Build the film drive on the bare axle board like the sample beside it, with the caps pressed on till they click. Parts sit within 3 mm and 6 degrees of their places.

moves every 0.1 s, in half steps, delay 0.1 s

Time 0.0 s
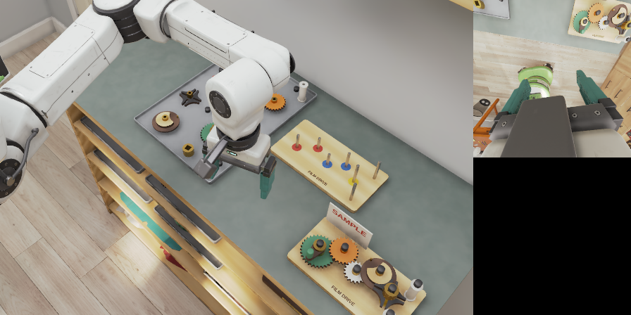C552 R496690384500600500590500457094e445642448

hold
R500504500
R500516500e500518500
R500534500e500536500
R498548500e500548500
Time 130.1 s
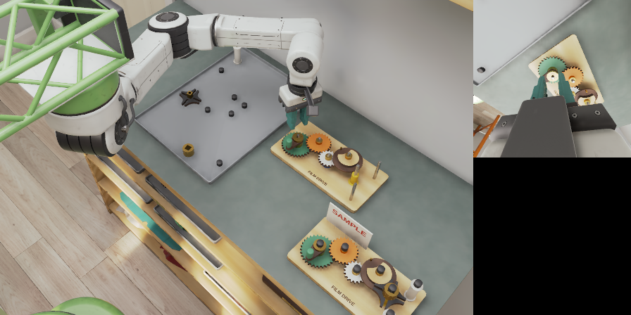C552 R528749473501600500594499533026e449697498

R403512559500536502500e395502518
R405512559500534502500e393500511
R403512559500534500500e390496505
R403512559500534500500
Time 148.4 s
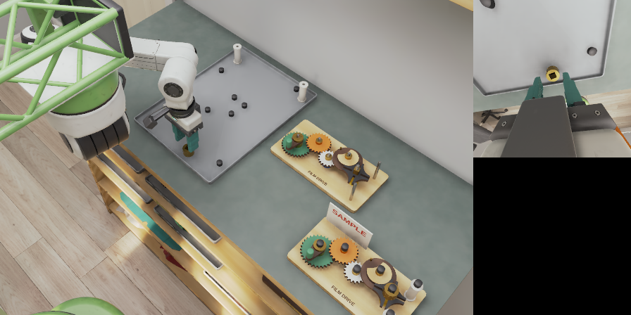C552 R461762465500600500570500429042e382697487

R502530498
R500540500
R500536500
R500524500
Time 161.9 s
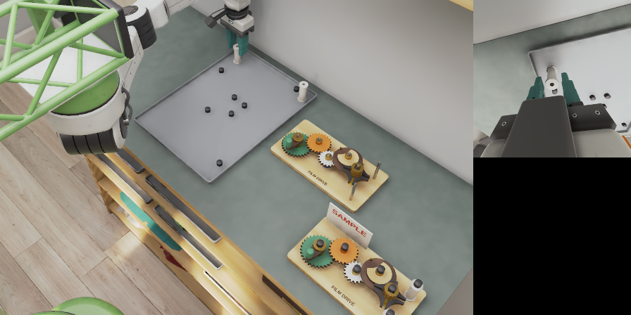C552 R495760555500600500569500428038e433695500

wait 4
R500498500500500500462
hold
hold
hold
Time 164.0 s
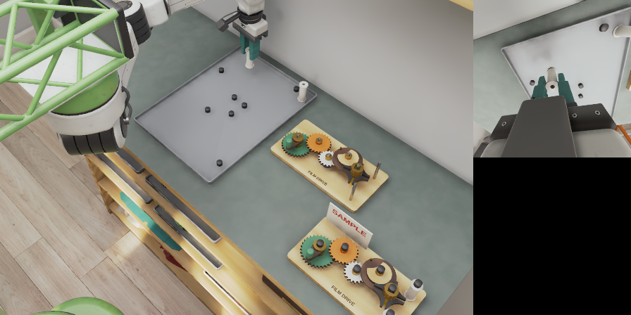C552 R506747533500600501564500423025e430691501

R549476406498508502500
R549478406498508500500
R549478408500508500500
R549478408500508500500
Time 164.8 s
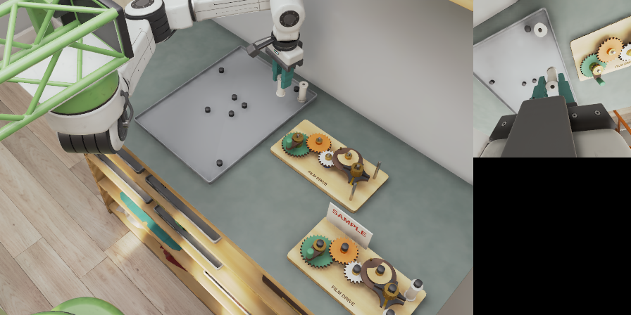C552 R527738494500600500555500416025e445688500

R549476408500510500500
R547478410500508500500
R544480415500508500500
R536488430500506500500
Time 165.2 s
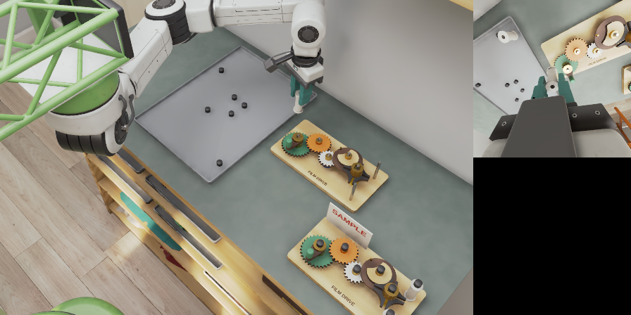C552 R538733474500600500549500413025e458687497

R524500455498504500500e532498488
R511506477
R505502491
R501500496
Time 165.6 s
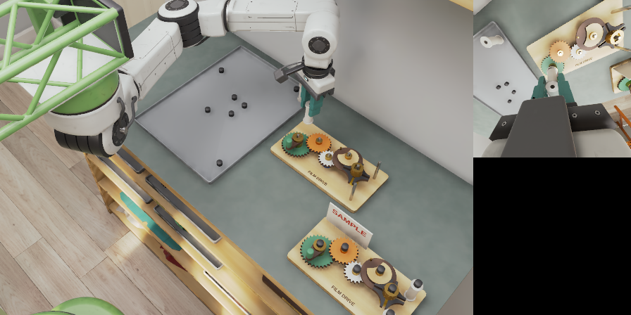C552 R541734469500600500548500412025e463687495

R500500500
hold
B500499500
B501492500
B504480500
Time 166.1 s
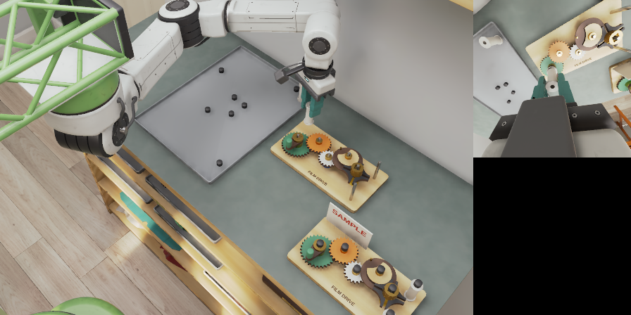C552 R541734469500600500548500412025e464687494

B507467500
B509455500
R500498500502500500500 B510447500
B510442500
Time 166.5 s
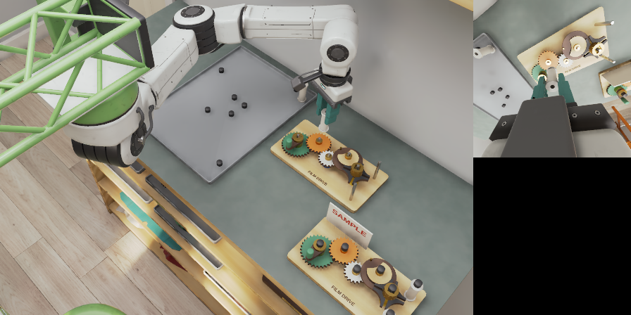C552 R554734460500600500548500412025e480687484

B510441500
R500500498 B510445500
B509452500
B507462500
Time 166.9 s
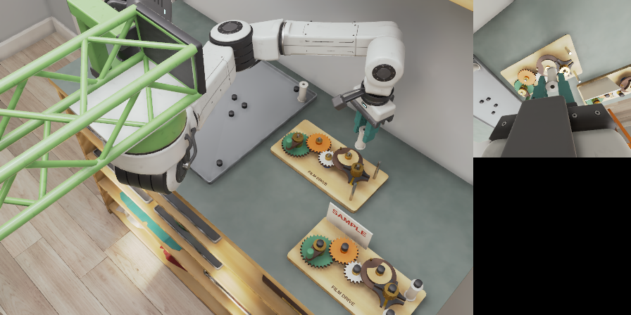C552 R575734446500600500548500412025e500687470

B505474499
B503488499
hold
hold
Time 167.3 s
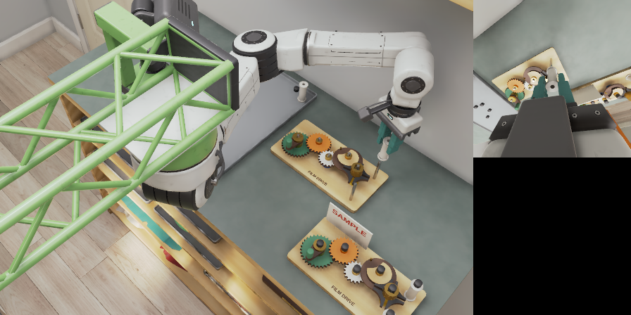C552 R583734440500600500548500412025e506687466

hold
hold
hold
R498504502
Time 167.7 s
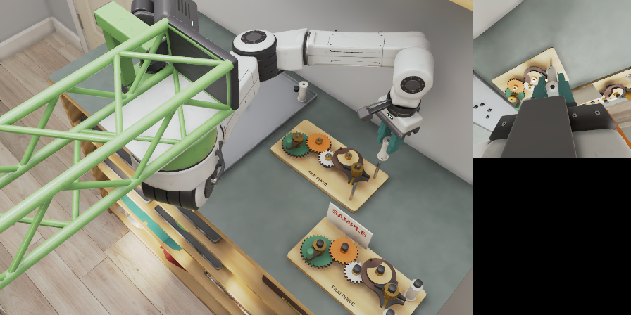C552 R583734440500600500548500412025e506687466

R497510504
R498514502
R498514500
R500510500
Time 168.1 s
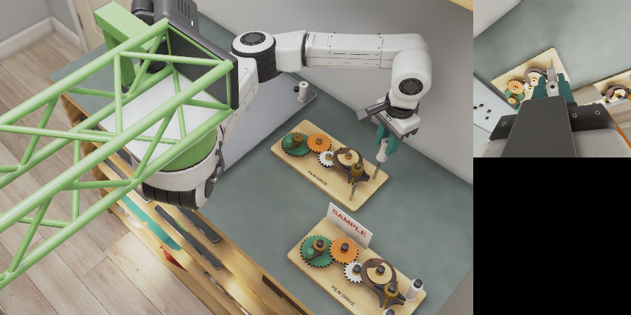C552 R583737441500600500548500412025e505688466

hold
R500500500
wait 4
R500502500
R500506500
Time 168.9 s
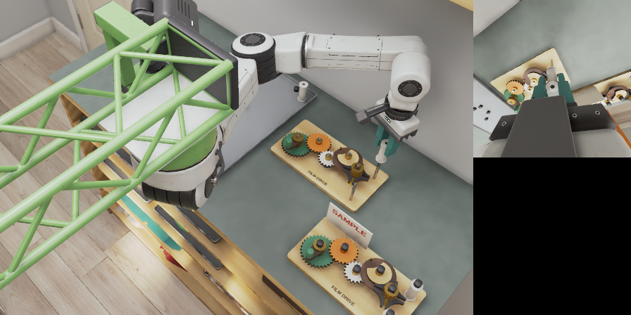C552 R583738441500600500548500412025e505689466

R498510498
R498510498
R500510500
R500510500
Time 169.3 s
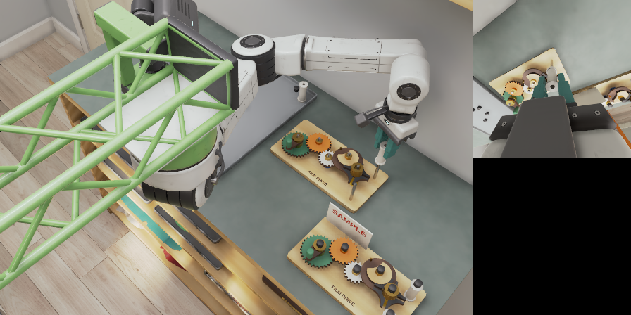C552 R583740441500600500548500412025e505690466

R500512500
R500512500
R500510500
R500510500
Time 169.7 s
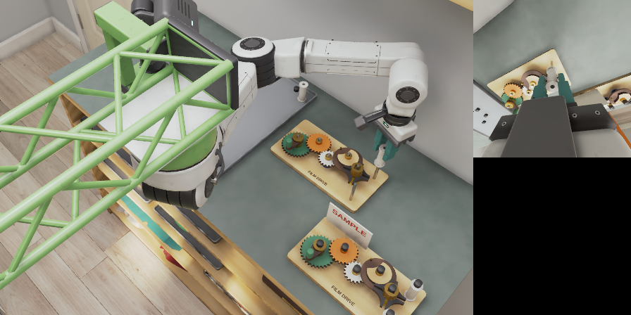C552 R583742441500600500548500412025e505692466

R500512500
R498512500
R498510500
R500510500
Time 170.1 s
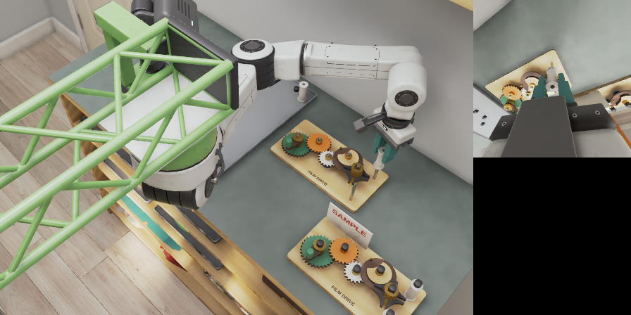C552 R583745441500600500548500412025e504693466

R500512500
R500512498
R500510500
R500510500
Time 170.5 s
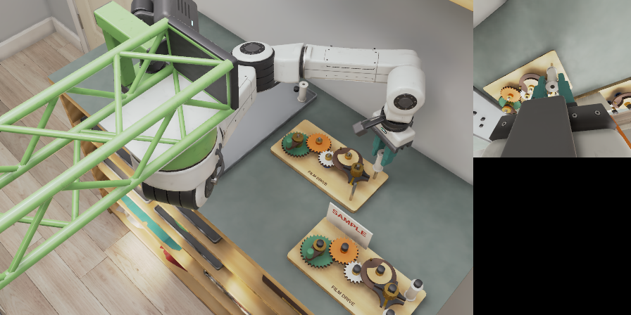C552 R583748441500600500548500412025e504695465

R500512500
R500512500
R500510500
R500510500e500500500
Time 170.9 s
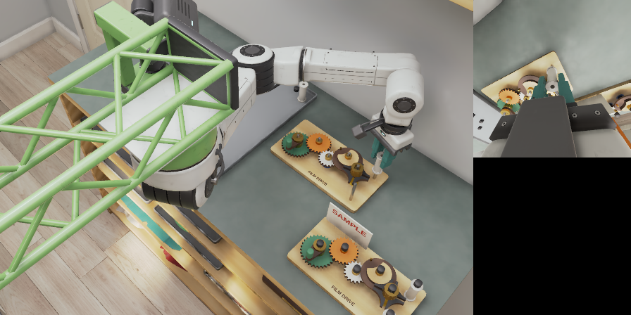C552 R583750441500600500548500412025e504696465

R498512500
R498510500
R500512500
R500512498
